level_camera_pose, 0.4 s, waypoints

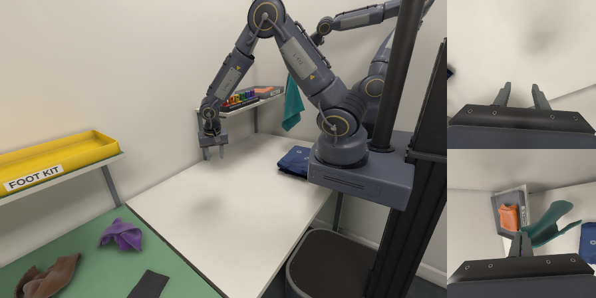R 381 77 1202, -45 75 49, 55 66 -51, 3. L -71 370 762, -4 97 25, -99 0 -16, 44. Base. Camera 563, -4 41 91, 100 9 0
R595519550455575549555566449003 L482592441496597525401500484044 B500500500

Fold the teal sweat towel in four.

R590513544453572550551569448000
